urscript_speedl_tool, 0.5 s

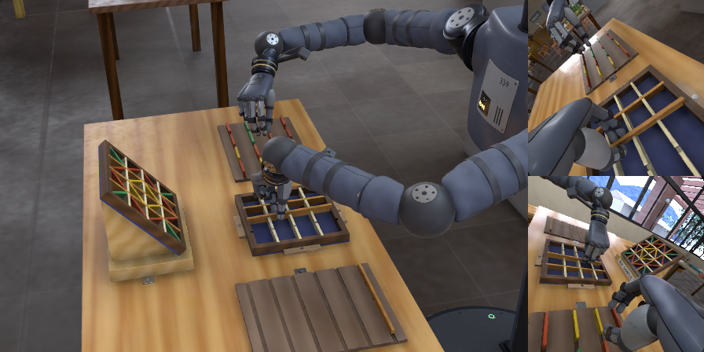R -26 833 1569, 7 94 -33, -41 -28 -87, 23, tips 15 28 124, 24 66 125, 6 67 125, -10 40 66, -22 39 59. L 4 898 1308, 1 100 -3, 21 -3 -98, 9, tips 14 -34 125, 24 -58 126, 7 -58 126, -10 -42 58, -22 -41 52. Base. Camera 929, -2 53 85, 100 3 0

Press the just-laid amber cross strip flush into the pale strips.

speedl(in_tool([0.000, 0.000, 0.000, 0.00, 0.00, 0.00]), a=5) # right
rq_move(192) # right
set_thumb([0.000, 0.000, 0.000]) # right
set_index([0.000, 0.000, 0.000]) # right
set_middle([0.000, 0.000, 0.000]) # right
set_ring([0.000, 0.000, 0.000]) # right
set_little([0.000, 0.000, 0.000]) # right
speedl(in_tool([0.079, 0.002, -0.023, 0.04, -0.01, -0.10]), a=5) # left
rq_move(220) # left
set_thumb([0.002, -0.003, 0.000]) # left
set_index([0.000, -0.002, 0.000]) # left
set_middle([0.000, -0.002, 0.000]) # left
set_ring([0.000, 0.003, 0.013]) # left
set_little([-0.002, 0.001, 0.010]) # left
set_base([0.000, 0.000, 0.000])
